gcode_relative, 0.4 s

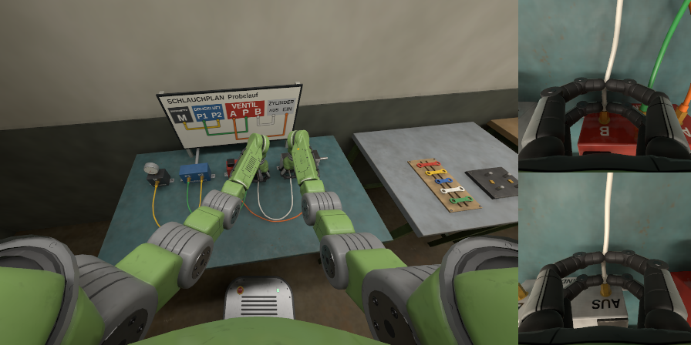R 621 -161 36, 1 0 -100, -9 100 0, 0, tips 18 -8 130, 18 7 130, -18 9 129, -18 -10 129. L 598 3 37, 0 0 -100, -13 99 0, 0, tips 19 8 130, 18 -7 130, -18 -9 130, -18 10 130. Base. Head 0 54. Camera 96 -3 779, 59 0 -81, 0 -100 0

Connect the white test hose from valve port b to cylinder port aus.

T1 G91 G1 X-3.5 Y-0.1 Z-1.6
T1 M100 (middle) 0.0 -1.2 -0.8
T1 M100 (ring) 0.0 1.1 0.0
T2 G91 G1 X-3.0 Y-0.4 Z-1.7
M100 (base) 0.4 0.0 0.0
